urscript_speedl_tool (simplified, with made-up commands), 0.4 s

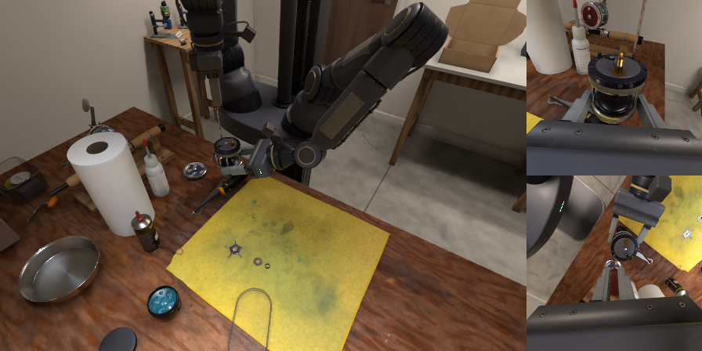R -112 348 634, 2 100 -1, 12 -1 -99, 11. L -89 521 606, -91 34 25, 27 0 96, 69. Base. Camera 594, 0 69 73, 100 0 0

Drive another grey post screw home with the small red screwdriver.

right: speedl(in_tool([-0.005, -0.007, 0.000, 0.00, 0.00, -2.24]), a=5)
right: rq_move(255)
left: speedl(in_tool([0.000, 0.000, 0.000, 0.00, 0.00, 0.00]), a=5)
left: rq_move(117)
set_base([0.000, 0.000, 0.000])
